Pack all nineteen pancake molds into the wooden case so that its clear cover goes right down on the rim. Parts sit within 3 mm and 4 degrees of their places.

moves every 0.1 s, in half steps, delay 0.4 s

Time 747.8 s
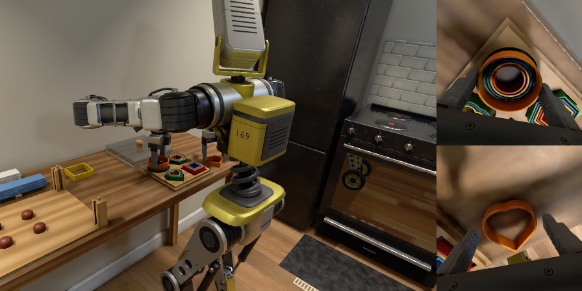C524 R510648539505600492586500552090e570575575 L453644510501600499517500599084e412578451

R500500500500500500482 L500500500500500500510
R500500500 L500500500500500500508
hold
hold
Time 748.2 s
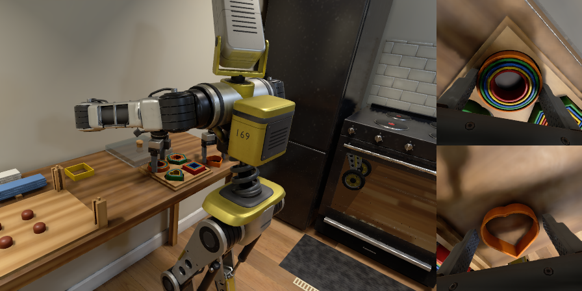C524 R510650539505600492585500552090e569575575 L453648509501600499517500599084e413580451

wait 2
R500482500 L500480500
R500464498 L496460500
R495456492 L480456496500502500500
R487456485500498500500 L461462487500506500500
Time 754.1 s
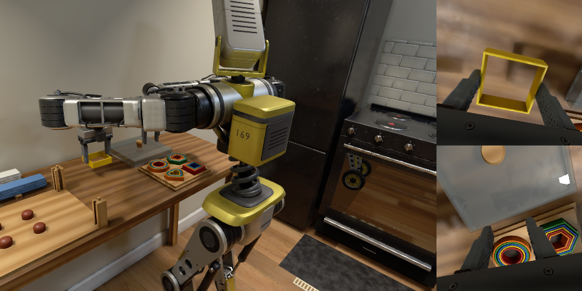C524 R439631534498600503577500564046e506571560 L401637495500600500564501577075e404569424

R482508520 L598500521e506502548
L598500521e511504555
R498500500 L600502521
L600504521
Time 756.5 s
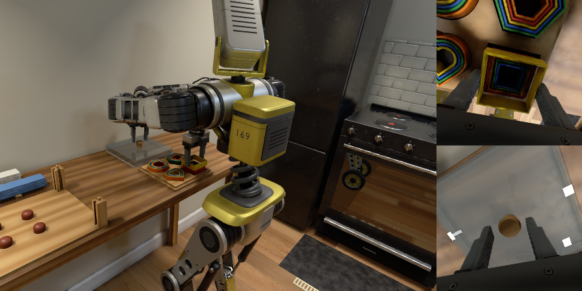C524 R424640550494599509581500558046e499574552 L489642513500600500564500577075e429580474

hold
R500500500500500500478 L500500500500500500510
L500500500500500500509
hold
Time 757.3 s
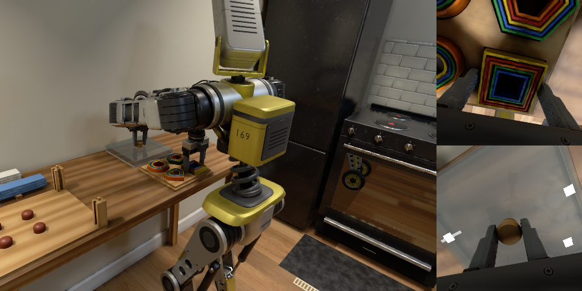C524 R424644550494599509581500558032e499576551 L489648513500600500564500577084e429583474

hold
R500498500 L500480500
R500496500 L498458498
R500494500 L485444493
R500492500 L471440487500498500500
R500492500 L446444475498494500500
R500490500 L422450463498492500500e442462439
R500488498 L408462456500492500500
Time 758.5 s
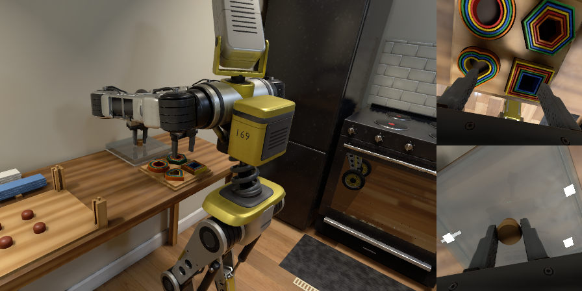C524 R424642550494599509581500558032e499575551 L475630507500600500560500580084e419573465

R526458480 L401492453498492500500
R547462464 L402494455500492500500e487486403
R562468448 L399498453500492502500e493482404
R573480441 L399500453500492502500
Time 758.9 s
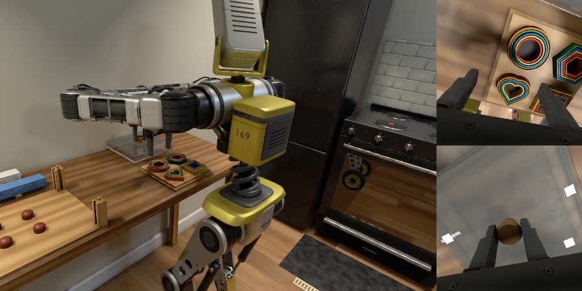C524 R425637550494599509581500558032e499573552 L453626497500600500555500583084e408569444

R575488439 L400502455500492500500
R577496439498500498500 L404506454498492500500
R577500439 L410508458498492500500
R577504439 L425510465500494502500
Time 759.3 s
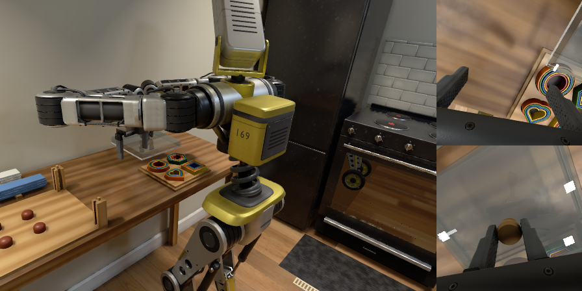C524 R436629541493599509581500558032e506569560 L431625486500600500550500587110e404566422

R577508439 L443510473500496502500
R573512439 L471506487
R565514446 L492502497
R554514457
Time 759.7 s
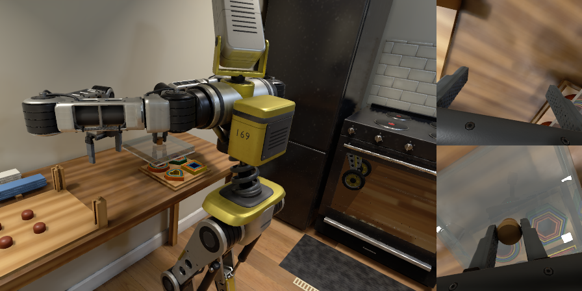C524 R450629529493599508581501558032e513569565 L412626478501600500545500589110e406565406

R539512468
R520508482498500498500
hold
hold
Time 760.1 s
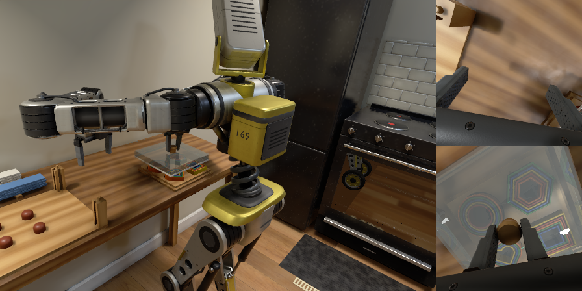C524 R468631515494599508581501558032e516571567 L404627475500600500544500590110e407566403

R500498500
hold
R500502500
R498508500502502500500
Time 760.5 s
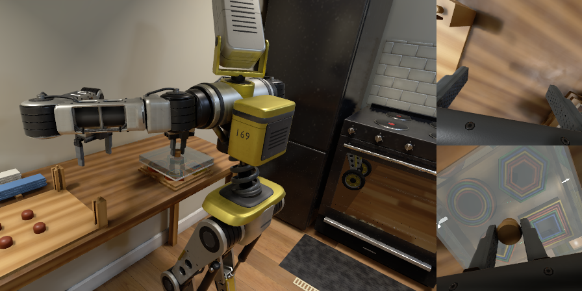C524 R471633511494600507581500558032e516573566 L404627475500600500544500590110e407566403

R498516500
R500518500
R500518500
R500518500
R500514500
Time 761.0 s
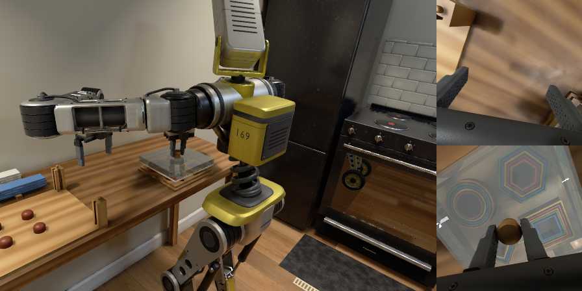C524 R471634511494600508582500557032e516574566 L404627475500600500544500590110e407566403

R500510500
R500510500
R500512500500500500517
hold
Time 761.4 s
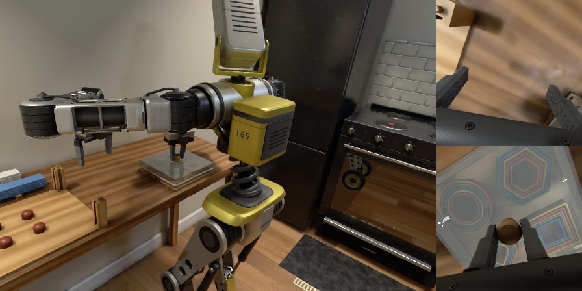C524 R471639511495600508582500557032e516576566 L404627475500600500544500590110e407566403

hold
hold
hold
hold
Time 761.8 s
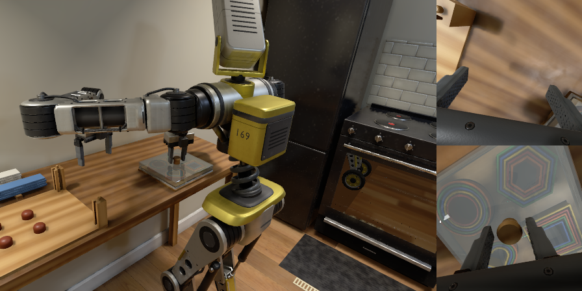C524 R471641512494599508582500557049e516577565 L404627475500600500544500590110e407566403

R500480500
R502460500
R502448502
R505442506
R513434515
R524430526
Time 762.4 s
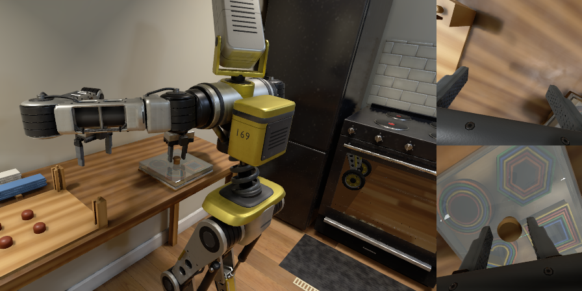C524 R471638512494600508582500557049e516576565 L404627475500600500544500590110e407566403

R536436539
R545448550500500500540
R549464554500500500540
R549480554500500500540
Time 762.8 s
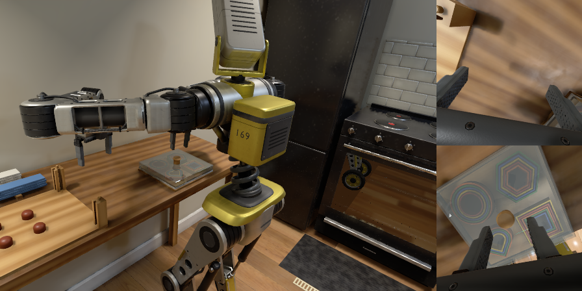C524 R473625514494599508582500557049e517569568 L404627475500600500544500590110e407566403

R542496544500500500540
R531506533500500498540
R516506519502500498540
R505502506502500500525
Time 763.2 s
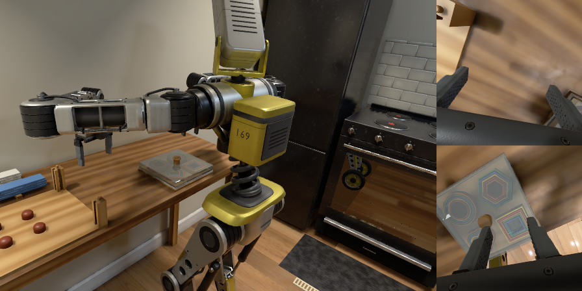C524 R483614525494599508582501557049e531563574 L404627475500600500544500590110e407566403

R500500500500500500500
hold
hold
hold
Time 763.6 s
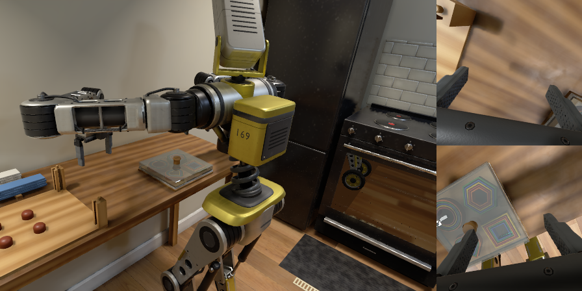C524 R489615531494599508582500558107e543563577 L404627475500600500544500590110e407566403

R500500500
hold
hold
hold
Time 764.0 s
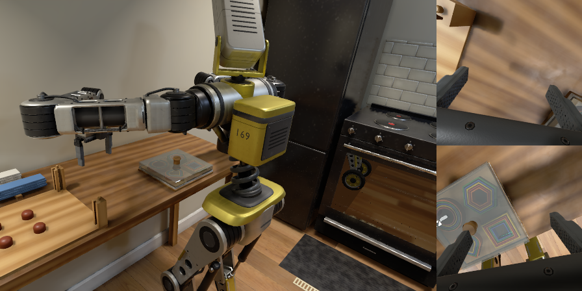C524 R489615531494599508582500558109e543563577 L404627475500600500544500590110e407566403

hold
hold
hold
hold
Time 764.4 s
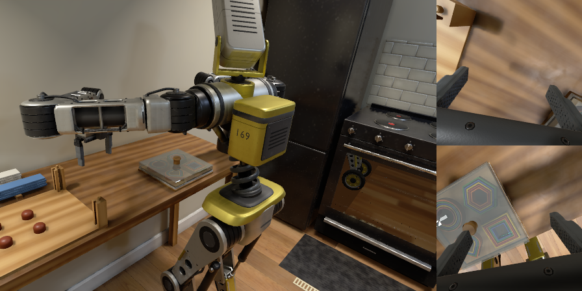C524 R489615531494599508582500558109e543563577 L404627475500600500544500590110e407566403

hold
hold
hold
hold
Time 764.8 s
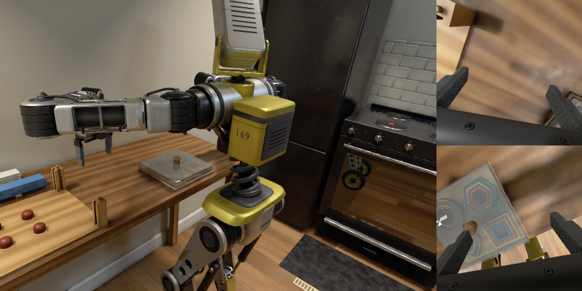C524 R489615531494599508582500558109e543563577 L404627475500600500544500590110e407566403

done
